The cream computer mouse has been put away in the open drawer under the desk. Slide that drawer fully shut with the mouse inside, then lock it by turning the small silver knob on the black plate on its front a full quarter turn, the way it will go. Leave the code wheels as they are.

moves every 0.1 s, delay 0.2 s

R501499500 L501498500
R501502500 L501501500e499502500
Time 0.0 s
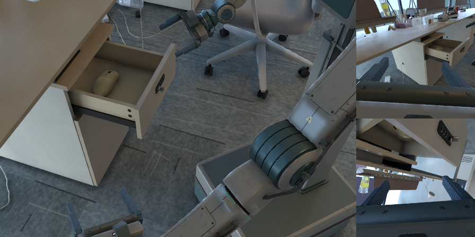C550 R489719519412533465546532417110e593637570 L453695355453511588587522544110e545644348

R501509500e500510500 L501508500e499509500
R501518500e500519499 L501518500e498517499
R500525500e500526499 L501525500e497521499
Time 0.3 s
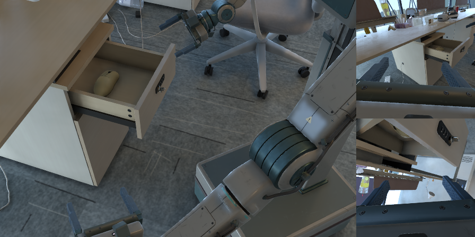C550 R489719519412533465546532417110e593637570 L453695355453511588587522544110e545644348

R500527500e500529499 L501527500e496522498
R500524500e500526500 L501524500e500526500
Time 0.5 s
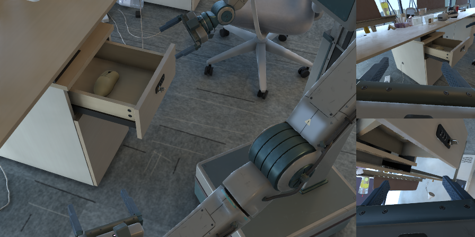C550 R489722519412533465546532417110e593640570 L453698355453512588587522544110e545646348

R501517500e500519501 L501517500e502524501
hold
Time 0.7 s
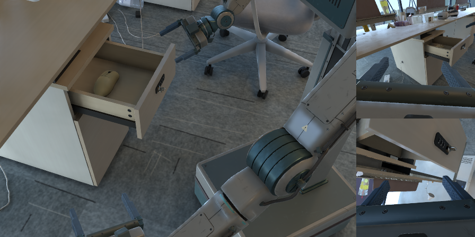C550 R489727519412533465546532417110e593645570 L453703355453511588587522544110e545650348

hold
hold
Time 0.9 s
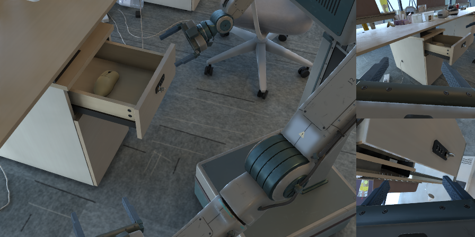C550 R488730519412533465546532417110e593648570 L453707355453511588587522544110e545655348

hold
hold
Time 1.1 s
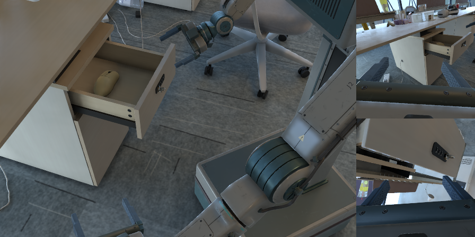C550 R489731519412533465546532417110e593649570 L453707355453511588587522544110e546656348

R508502495508503502490
R516505490517506505471
R524511480525509507500
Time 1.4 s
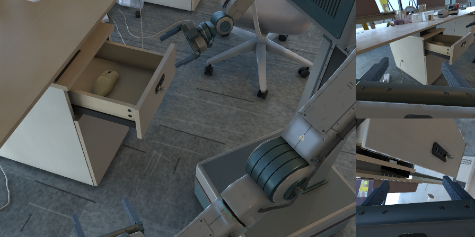C550 R489731519412533465546532417110e593649570 L453707355453511588587522544110e545656348

R528516471530510508460
R526520464532510509463
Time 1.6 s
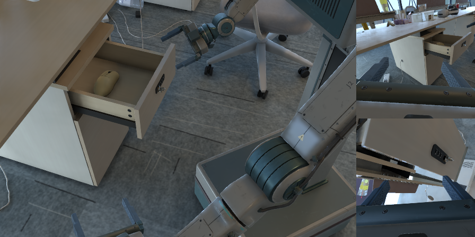C550 R490732518411534470543539418110e596651567 L453707355453512588587522544110e545656348

R523523462532511509466
R518525461532510509500
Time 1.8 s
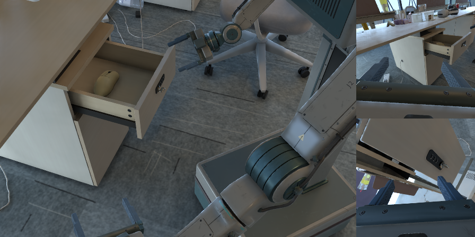C550 R494734515409534478538550422089e604655556 L453707355453512588587522544110e545656348

R515527461532511508492
R509528460532511508500
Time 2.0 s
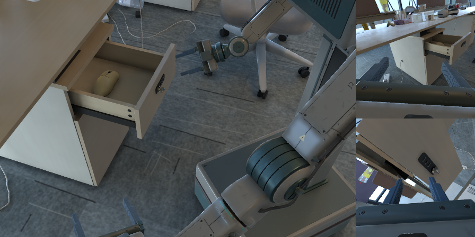C550 R499738508405531493528570434044e611661542 L453707354453511588587522544110e545656348

R502528461532511508500
R490523469532510508500
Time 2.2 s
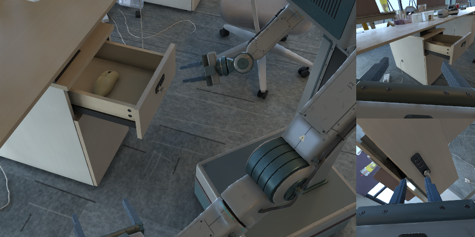C550 R502743501404526505520582447036e613666527 L453707354453511588587522544110e545656348

R481517480531510508500
R477509493527509507500
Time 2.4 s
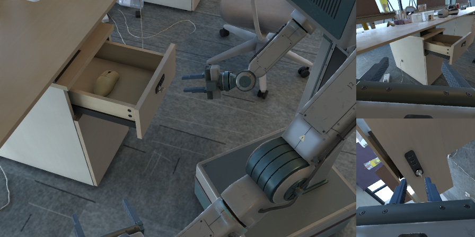C550 R502748494403519516512592462036e611672514 L453707354453511588587522544110e545656348

R479503501522508506500
R487500504514505503500
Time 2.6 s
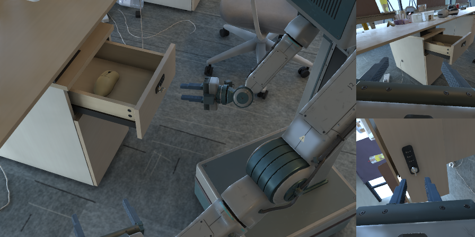C550 R500752490404511524506598480036e604677506 L453707354453511588587522544110e545656348

hold
hold
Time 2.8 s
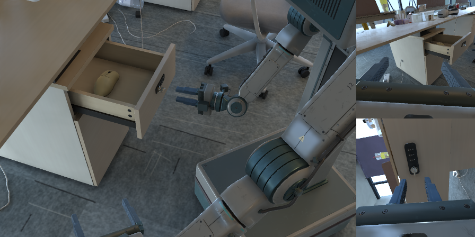C550 R496753489405503530501600494036e597680503 L453708354453511588587522544110e545656348

hold
hold
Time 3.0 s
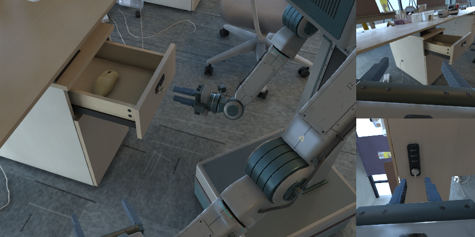C550 R494753490405500532500600500036e594681502 L453707354453511588587522544110e545656348

hold
R490499504499500501488
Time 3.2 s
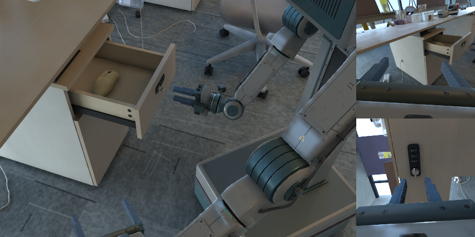C550 R494753490405500532500600500036e594682502 L453707354453511588587522544110e546656348

R480499508499500501482
R472499511
R473500511
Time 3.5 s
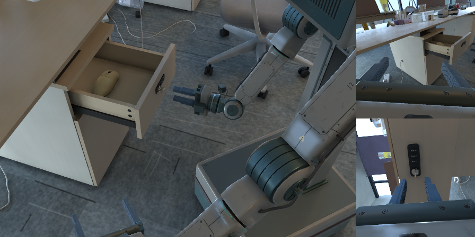C550 R494753490405500532500600500036e594682502 L453707354453511588587522544110e545656348

R478500509
R484499506
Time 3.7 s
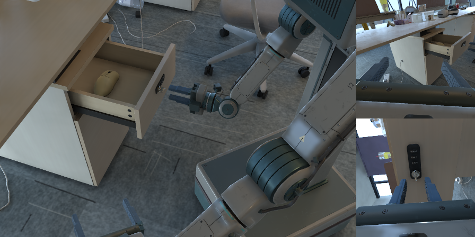C550 R489753492405500532500600500036e591683503 L453707354453511588587522544110e545656348

hold
hold
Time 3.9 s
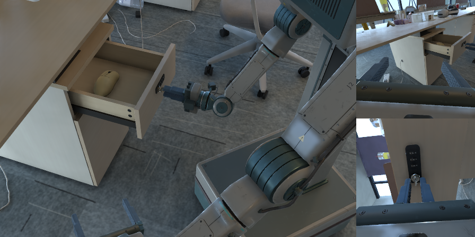C550 R484753493405500532500600500018e588684505 L453707354453511588587522544110e545656348

hold
R500499500500500500482
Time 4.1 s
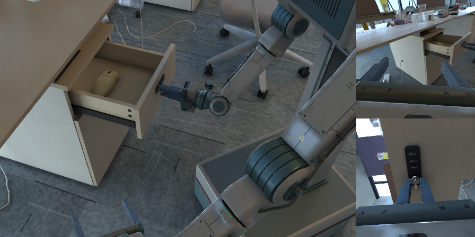C550 R482753494405500532500600500018e586684505 L453707354453511588587522544110e545656348

hold
hold
hold
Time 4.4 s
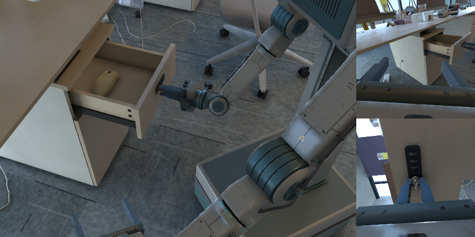C550 R482753494405500532500600500018e586684505 L453707354453511588587522544110e546656348

hold
hold
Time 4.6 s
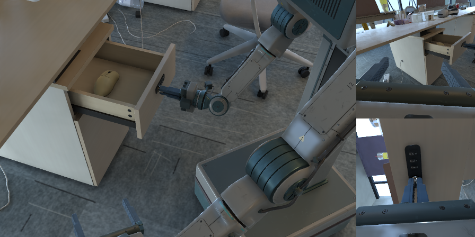C550 R482753494405500532500600500005e586684505 L453707354453511588587522544110e546656348

hold
hold
R501499501
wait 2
R490499505
R478499509
R461499515
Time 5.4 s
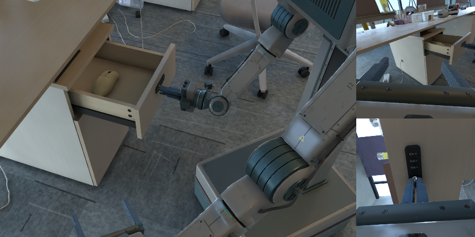C550 R482753494405500532500600500004e586684505 L453707354453511588587522544110e546656348

R448499519
R439499522
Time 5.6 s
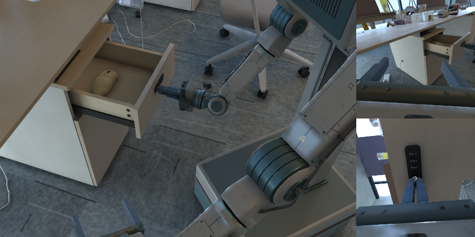C550 R480753495405500532500600500004e584685506 L453707354453511588587522544110e546656348

R435499523
R434499523
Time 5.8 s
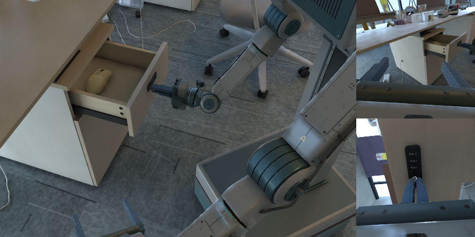C550 R472753498405500532500600500004e579686508 L453707354453511588587522544110e546656348

R435499523
R438499522
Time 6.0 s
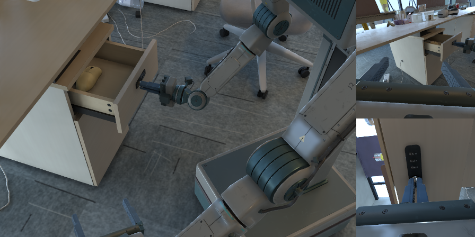C550 R461753501405500532500600500004e570687510 L453707354453511588587522544110e545656348

R442499521
R450499518
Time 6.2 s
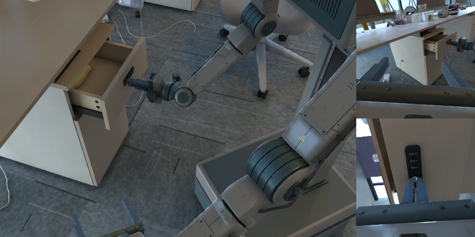C550 R450753505405500532500600500004e561688511 L453707354453511588587522544110e545656348

R458499515
R469499512
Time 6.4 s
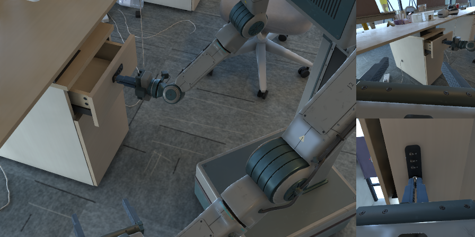C550 R440753509405500532500600500004e552688512 L453707354453511588587522544110e546656348

R478498509
R485498506
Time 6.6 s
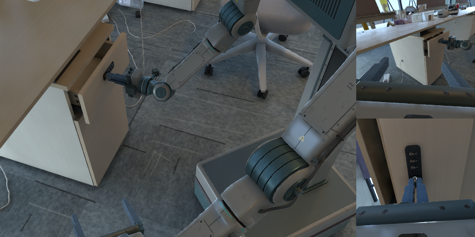C550 R433753511405500532500600500004e544688511 L453707354453511588587522544110e546656348

R490499504
R494499503
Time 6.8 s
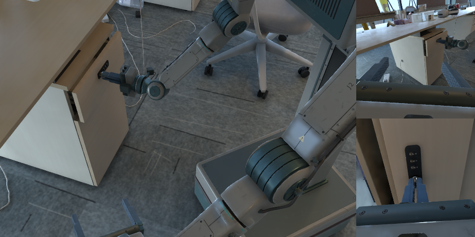C550 R427753513405500532500600500004e540687511 L453707354453511588587522544110e546656348

R496499502
R498499502
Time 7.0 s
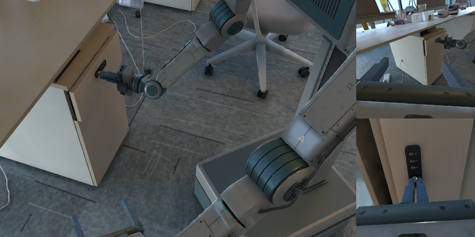C550 R425753514405500532500600500004e538687511 L453708354453511588587522544110e546656348

R499499501
R501499501
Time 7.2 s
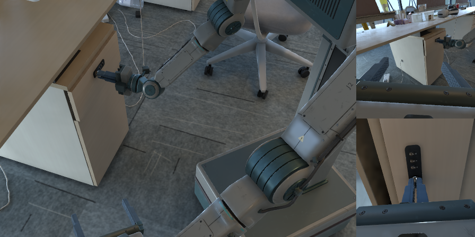C550 R424753514405500532500600500004e536686511 L453708354453511588587522544110e546656348

R502499500
R502499500
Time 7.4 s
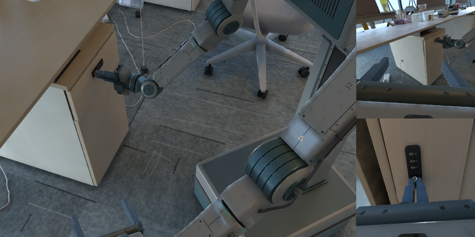C550 R422753515405500532500600500004e535686511 L453708354453512588587522544110e546656348

R501499501
R500499501
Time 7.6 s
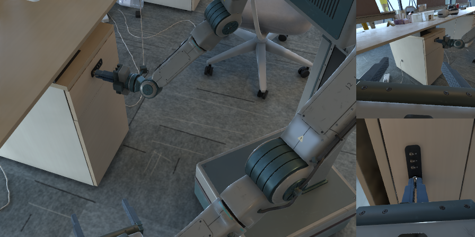C550 R422753515405500532500600500004e534686511 L453708354453511588587522544110e546656348

R499499502
R498499502
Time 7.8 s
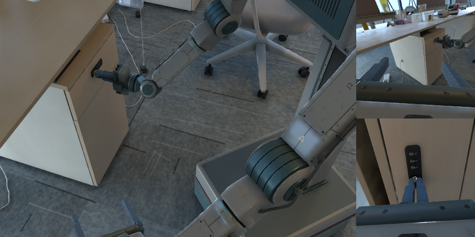C550 R422753515405500532500600500004e534686510 L453707354453511588587522544110e546657348

R497499502501500500500
R497499501507500498500
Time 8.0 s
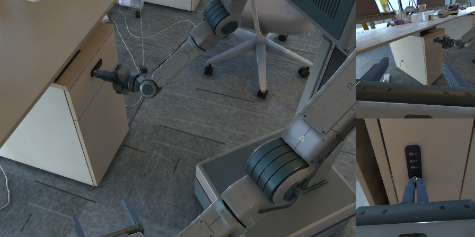C550 R421753515405500532500600500004e534686510 L453707354453511588587522544110e546656348

R496499501516500495500
R496499501533500489500
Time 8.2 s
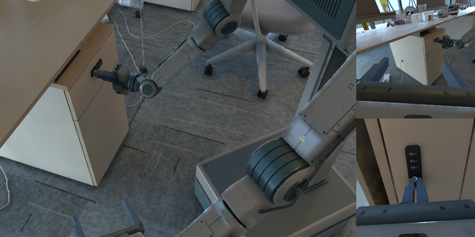C550 R421753515405500532500600500004e533686510 L453707354453511588587522544110e546656348

R496499501548500484500
R497499501551500483500
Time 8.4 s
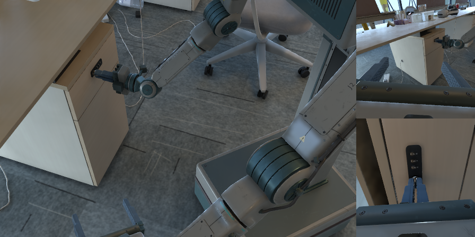C550 R421753515405500532501600505005e533686510 L453707354453511588587522544110e546656348

R497499501545500485500
R497499501530500490500
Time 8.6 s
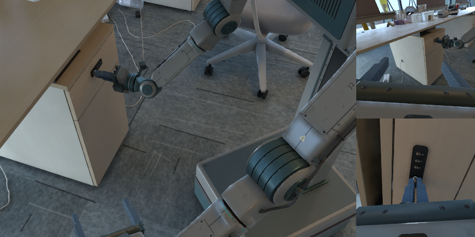C550 R421753515405500532510595530004e533686510 L453707354453511588587522544110e546656348

hold
hold
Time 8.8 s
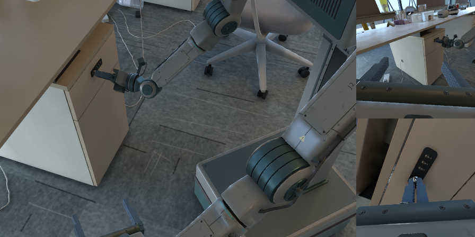C550 R421753515405500532519581555004e533686510 L453707354453511588587522544110e545656348

hold
hold
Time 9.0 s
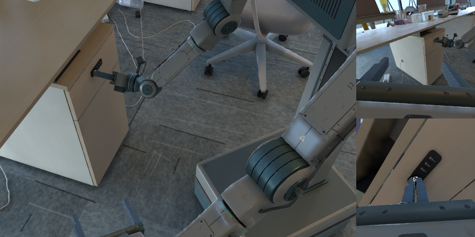C550 R421753515405500532522573565004e533686510 L453707354453511588587522544110e545656348

R499498500508500498500
R501498500516500495500
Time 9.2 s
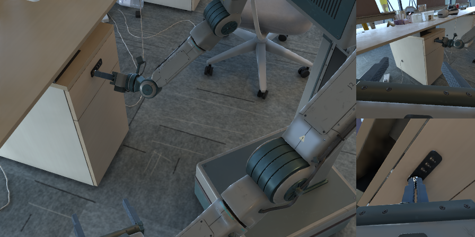C550 R421753515405500532522572565004e533686510 L453707354453511588587522544110e545656348

R501498500529500491500
R501498500539500488500
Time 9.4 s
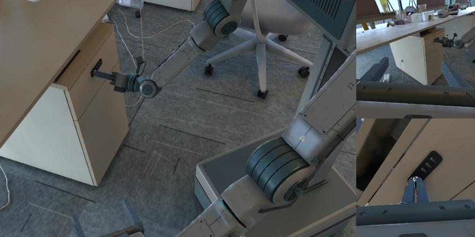C550 R421753515405500532523569568004e533686510 L453707354453511588587522544110e545656348

R501498500546500485500
R501498500547500485500
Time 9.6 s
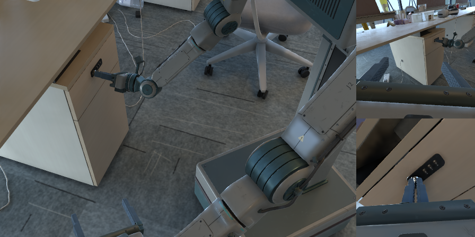C550 R421753515405500532527556579004e534686510 L453707354453511588587522544110e546656348

R501498500538500488500
R501498500526500492500
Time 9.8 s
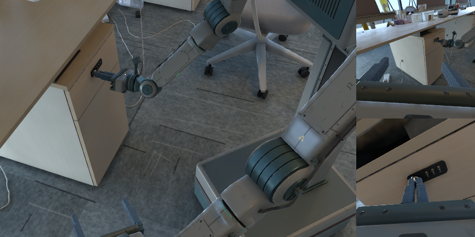C550 R421753515405500532531529590004e534686510 L453707354453511588587522544110e546656348

R501498500514500496500
hold
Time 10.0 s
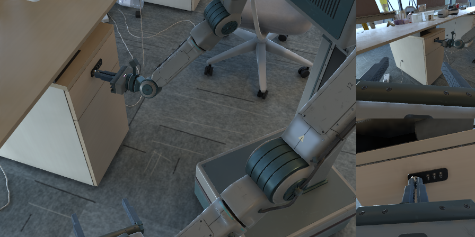C550 R422753515405500532532506594004e534686510 L453707354453511588587522544110e546656348

hold
hold
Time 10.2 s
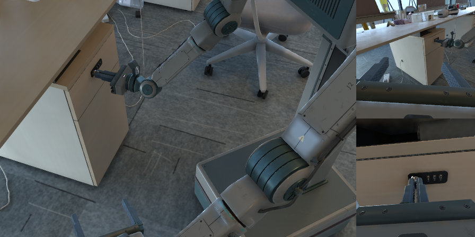C550 R422753515405500533533500595004e534686510 L453707354453511588587522544110e546656348

hold
hold
hold
R501497499
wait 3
